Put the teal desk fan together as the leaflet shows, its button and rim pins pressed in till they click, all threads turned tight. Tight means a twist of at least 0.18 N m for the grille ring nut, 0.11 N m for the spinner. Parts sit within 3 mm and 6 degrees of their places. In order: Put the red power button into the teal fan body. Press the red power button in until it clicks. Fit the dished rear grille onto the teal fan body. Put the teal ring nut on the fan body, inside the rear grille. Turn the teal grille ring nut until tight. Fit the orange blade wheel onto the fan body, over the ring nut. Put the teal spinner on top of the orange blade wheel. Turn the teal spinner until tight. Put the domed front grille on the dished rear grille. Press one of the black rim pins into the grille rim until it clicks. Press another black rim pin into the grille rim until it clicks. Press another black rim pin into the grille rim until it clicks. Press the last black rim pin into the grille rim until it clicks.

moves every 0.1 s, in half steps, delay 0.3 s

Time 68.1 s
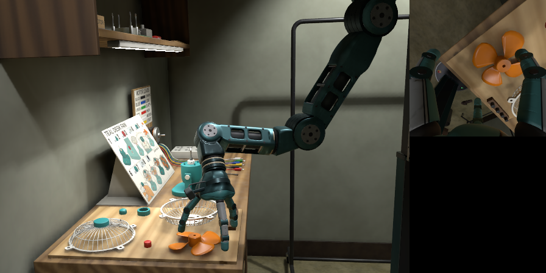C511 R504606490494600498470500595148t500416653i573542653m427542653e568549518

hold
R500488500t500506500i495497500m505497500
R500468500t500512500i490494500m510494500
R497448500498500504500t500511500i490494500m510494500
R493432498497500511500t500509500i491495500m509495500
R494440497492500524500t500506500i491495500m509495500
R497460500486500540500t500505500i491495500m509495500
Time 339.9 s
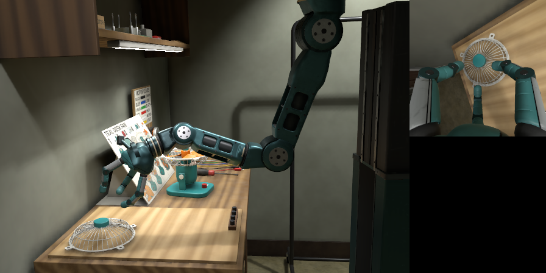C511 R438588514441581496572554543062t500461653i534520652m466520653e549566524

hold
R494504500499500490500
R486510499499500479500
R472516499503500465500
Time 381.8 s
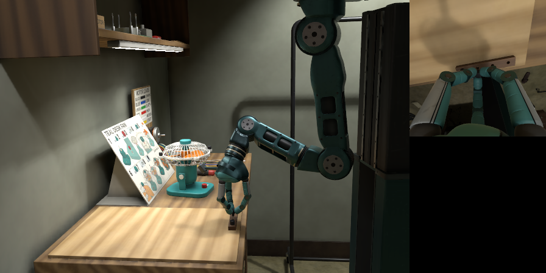C511 R518607534500600500576500565008t500489652i511507652m488507652e589570518

R412438576499534499500
R418438582500534500500
R424438589501536501500
R431438594501534501500
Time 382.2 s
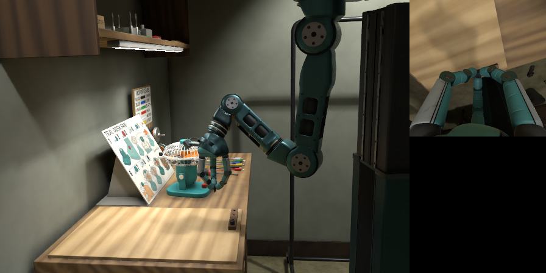C511 R503590545500600500587500549008t500489652i511507652m488507652e570571527

R435438598501534501500
R439440602500534500500
R446442607500532500500
R453444609503532500500
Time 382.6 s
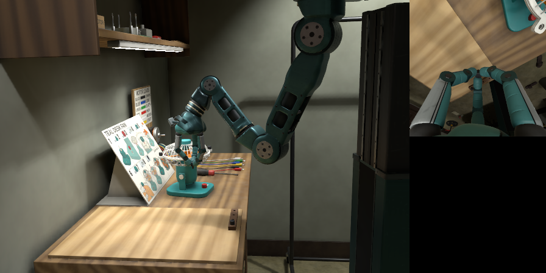C511 R489578563500600500596500528008t500489652i511507652m488507652e548564542

R460450613503534500500
R464456617501534501500
R470468623501538501500
R477484628501540501500
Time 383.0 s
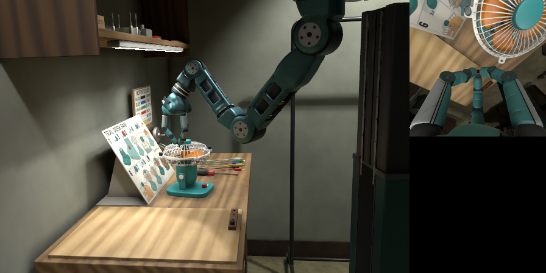C511 R477566586501600499600499503008t500489652i511507652m488507652e534552557

R484508627501544501500
R491528623504546502500
R496544602504542502500
R500550576503534500500
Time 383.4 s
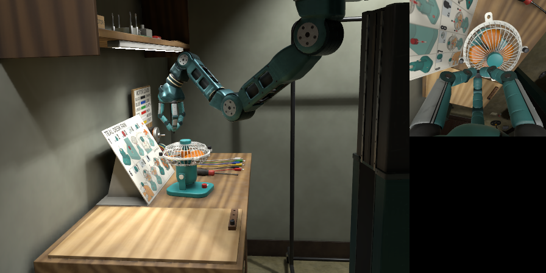C511 R471558613500600499597499474008t500489652i511507652m488507652e528537571

R501540548503522500500
R502526526504514502500
R500518511
R500512506501504501500
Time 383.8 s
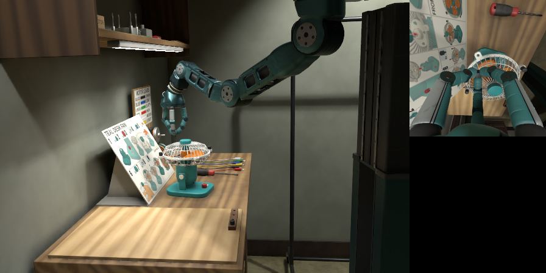C511 R470567637501600499583499444008t500489652i511507652m488507652e527526580

hold
R500502500
hold
hold
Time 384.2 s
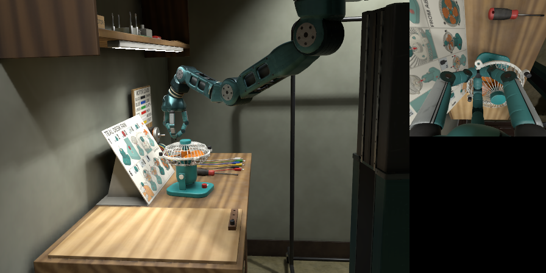C511 R470570640500600500580500439008t500489652i511507652m488507652e527525581

R500500500
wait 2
R500514500t500511494i488493493m513492492
R500530500t500519489i478487485m523486484
R500534500t500525484i471483477m530482476
R501528501
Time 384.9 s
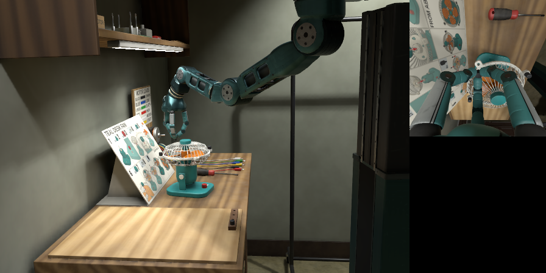C511 R470570640499600500580500439008t500489652i511507652m488507652e527525581

R503522500
R501518499i471483477m530483476
R501518499m530482475
R503520497
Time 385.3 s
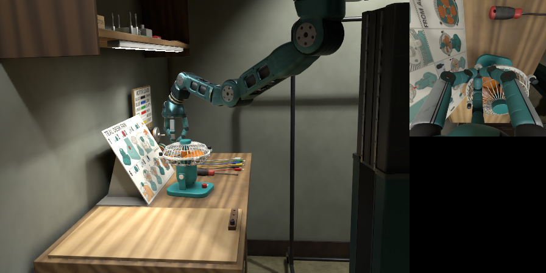C511 R470577640500600500580500439007t500490652i511506651m489506651e528527580

R503522497
R501522499499500496500
hold
hold
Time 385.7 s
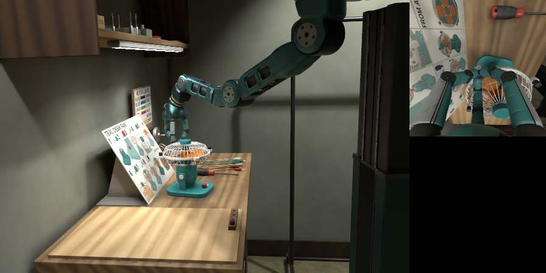C511 R470578640499600500580501439006t500492651i511507651m489506652e528527580

R504530496
R506538495
hold
hold
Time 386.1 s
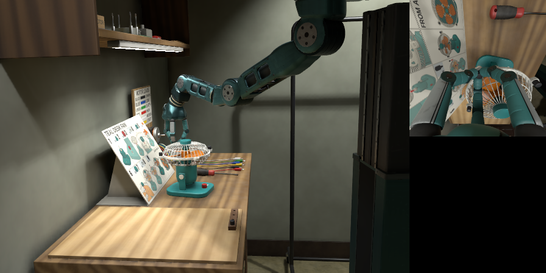C511 R470578641499600500579501439006t500492651i511507651m489506651e527526581

R504526496
R503516497
R503512497
R503510497
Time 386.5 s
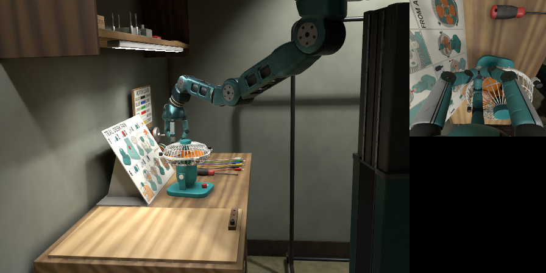C511 R470579641498600500579501439006t500492651i512507651m489506651e528526581

hold
hold
R500508497t500525482i467481471m533481472
R497508497t500526481i466480470m533481470
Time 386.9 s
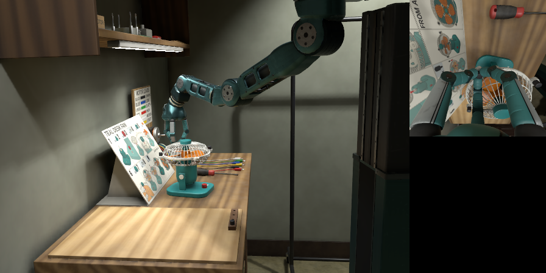C511 R470579641500600499579500439006t500492651i512507652m489506651e527526581

R499508496
R502508493m534481470
R503508494
R504508496
R507508499
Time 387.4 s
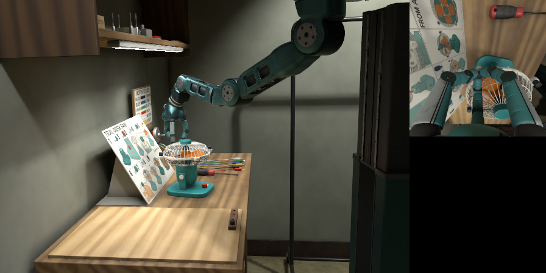C511 R470579640500600500579500439006t500492651i512507651m489506651e527526580

hold
R504508502
R501508504
hold
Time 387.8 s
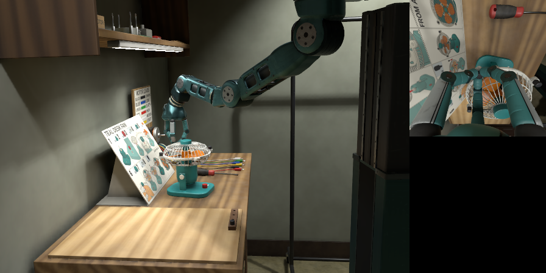C511 R470579640500600500579500439006t500492651i512507651m489506651e528527580

R497508503
R499516501
R501526499
R504534496
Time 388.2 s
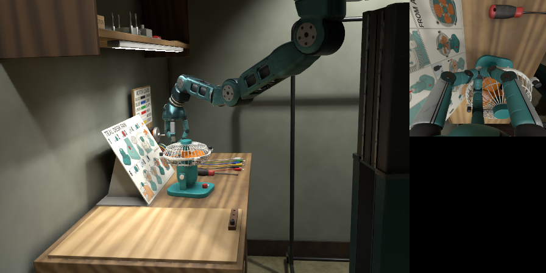C511 R470579640500600499579500439006t500492650i511507651m489506651e528526581

R504540496
R504542496
R504538496
R503526497
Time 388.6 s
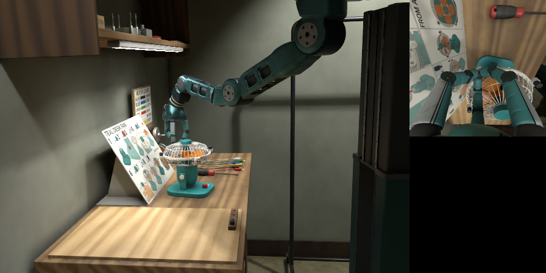C511 R470579640499600500579501439006t500492650i512507651m489506651e528526580

R501516499
R500510500
R500508500
hold
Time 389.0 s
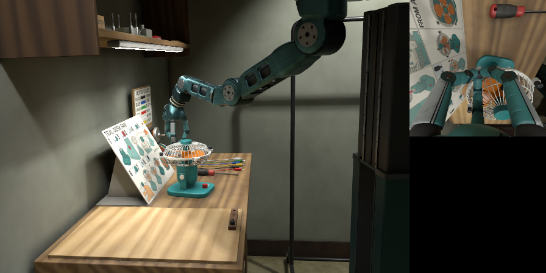C511 R470579640499600499579500439006t500492650i512507651m490506651e528526581

hold
R501518499t500529478i462478464m537479465
R503528497t500530477i461478462m538478463
R506536495
R506544495
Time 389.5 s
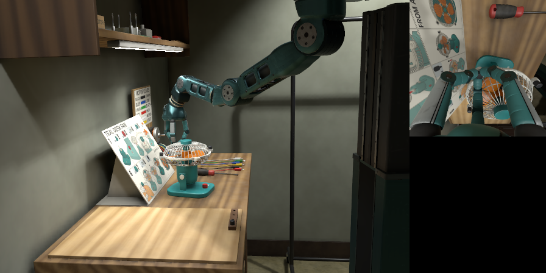C511 R470579640500600499579500439006t500492650i512507651m489506651e527526581

R506546495
R506542495
R504530496
R501516499
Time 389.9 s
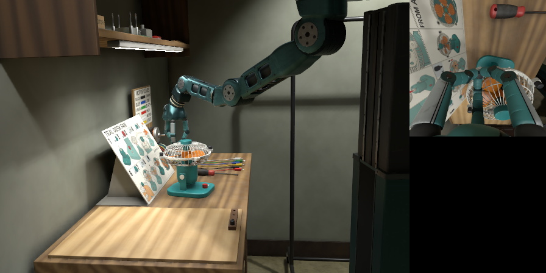C511 R470579640498600500579501439005t500492650i512507651m490506651e528526581

R501510499
R501508499
hold
R500508500
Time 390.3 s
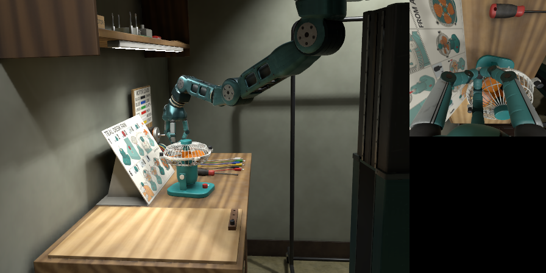C511 R470579640499600499579500439005t500492650i512507651m490506651e527526581

R500508500
hold
R499502501500500500500
hold
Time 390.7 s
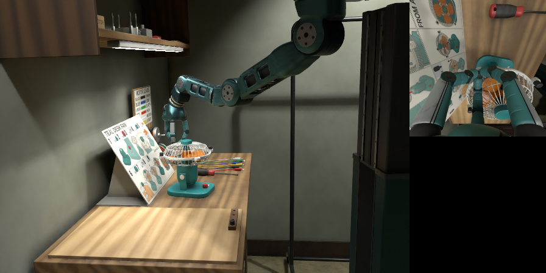C511 R470579640500600499579499439006t500492650i512507651m490506651e527526581

hold
hold
R500500500500500500500
hold
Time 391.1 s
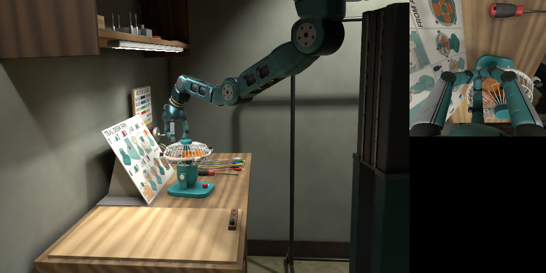C511 R470579640500600498579499439006t500492650i512507651m489506651e527525581

hold
hold
Rt500529478i463479465m537479465
R500502500t500515491i479488486m520488486
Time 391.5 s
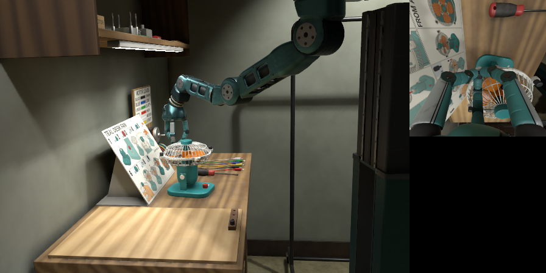C511 R470579640500600498579498439006t500492650i511507651m489506651e527525581

R500506500504498502500t500499500i499500500m501500500
R500508500506498500500i501500500m499500500
Rt500499500i501501500m499500500
Rt500499499i501500499m499501499
Rm498501500
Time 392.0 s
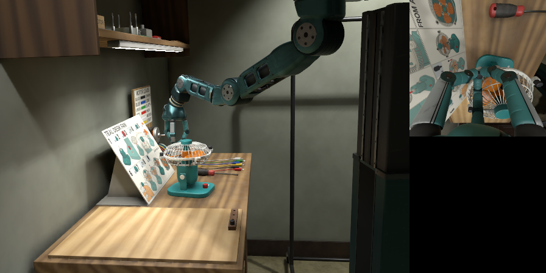C511 R470579640499600499579500439008t500491651i512507652m489507651e528526581

hold
hold
R502500496
R502490496m498501501
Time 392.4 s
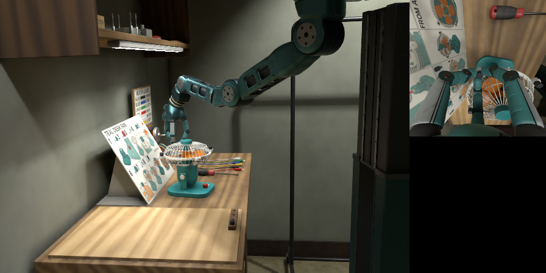C511 R470579641500600500579500439011t500489651i515508652m488507651e528526580

R502482496m497501501
R501478499m499501501
R501484499t500498500m501500500
R500492500t500496501m500500501
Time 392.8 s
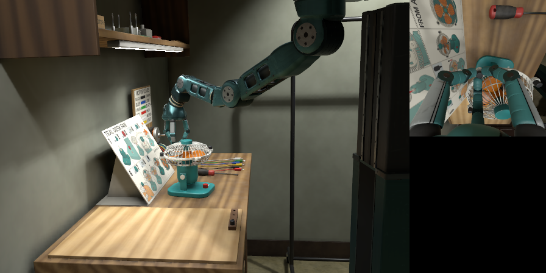C511 R470578640500600500579500439012t500489650i515509652m487507651e528527580

Rt500496502i500500501
Rt500497502
Rt500498501i501501501
Rt500504500i496498500m504498500
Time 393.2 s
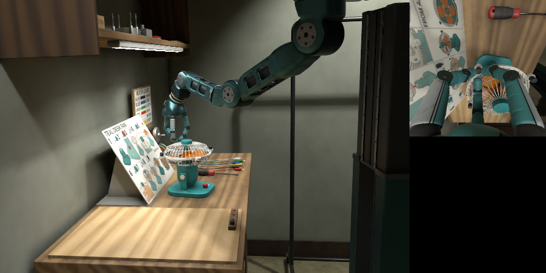C511 R471575640500600500580500439014t500487651i514508651m486508652e528527580

hold
Rt500505500i496497500m504498500
Rt500504500i496497500m504498500
Rt500504500i496498500m504498500
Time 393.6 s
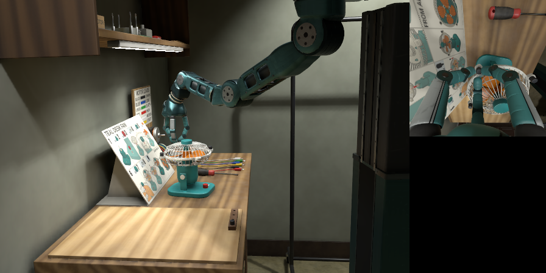C511 R470575640500600500580500439013t500486652i513508653m487507652e528527580

Rt500504500i495497500m504497500
Rt500504500i495497500m505497500
Rt500501500i498499499m502499499
Rt500504498i495497497m505497497
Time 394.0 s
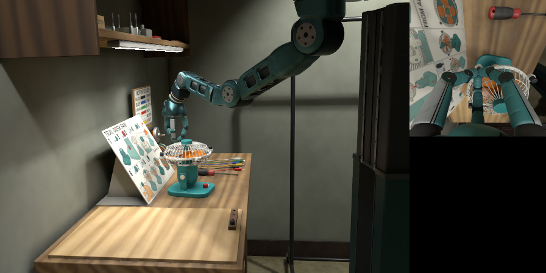C511 R470575640500600500580500439003t500491652i509505653m491505653e528527580

Rt500505497i494496496m506496496
R500502500t500505498
hold
R501506499
R501514499
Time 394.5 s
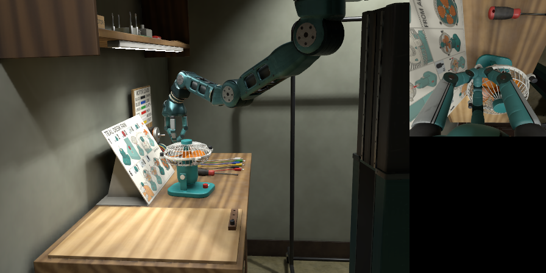C511 R470575640500600500580500439000t500492653i507504653m493504653e528527580

R500520497
R499524496
R497524494
R496528493t500507496i491495495m509495495
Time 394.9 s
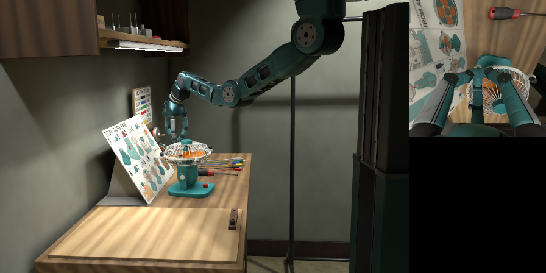C511 R471576640500600501580501439000t500493653i507504653m493504653e528527580

R496532493t500506497
R499536493
R497536494
hold
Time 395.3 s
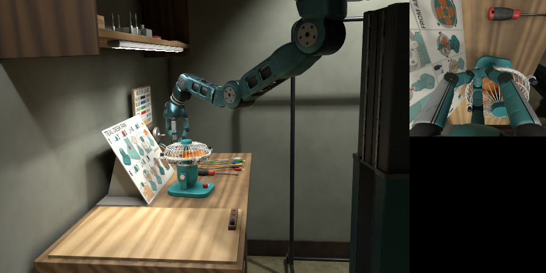C511 R471577640499600501579501439000t500494652i509505653m493504652e528528580

hold
hold
hold
hold
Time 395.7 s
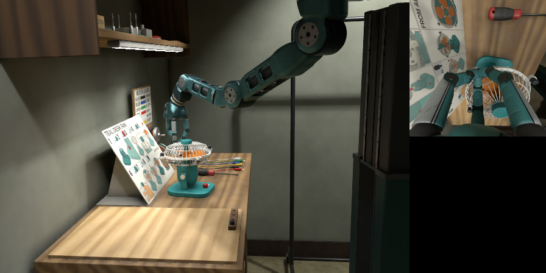C511 R471577640499600502580502439000t500494652i509505653m493504652e528528580

R500538494
R500540494
R499544493
R499546493
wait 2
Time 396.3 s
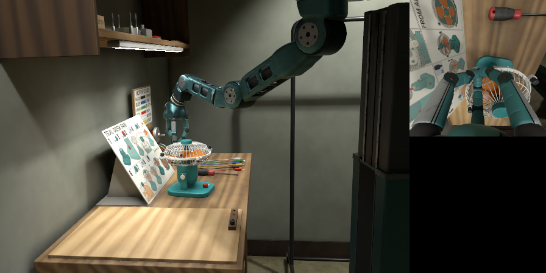C511 R471577640498600502580503439000t500494652i509505653m493504652e528528580

R500548494
R502552493
R502554493
R502556493
hold
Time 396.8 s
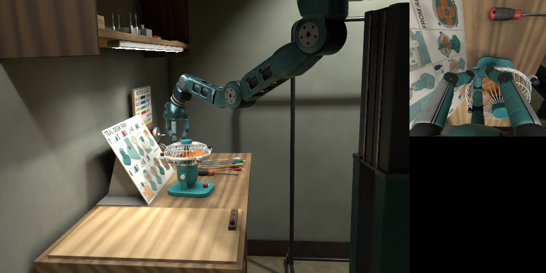C511 R471578640498600503580503440000t500494652i509505653m493504652e528528580

hold
R502556493
R502558493
R503560492
R505560493
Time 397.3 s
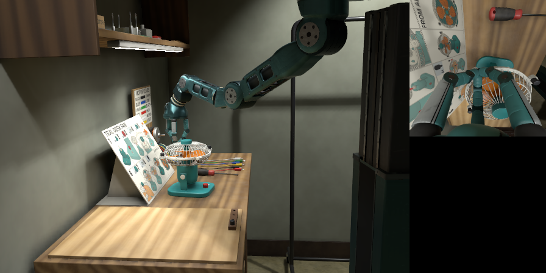C511 R471578640498600503580504440000t500494652i509505653m493504652e528529579

hold
hold
R505562493
R505564493
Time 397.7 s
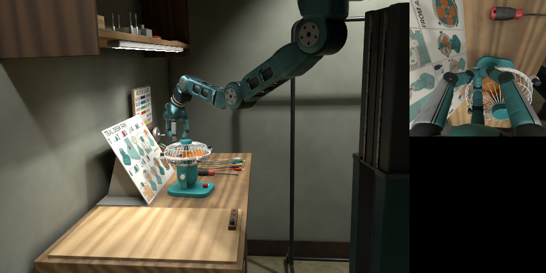C511 R471578640498600503580504440001t500494652i510506654m493504652e528529579

hold
hold
R505566493
hold
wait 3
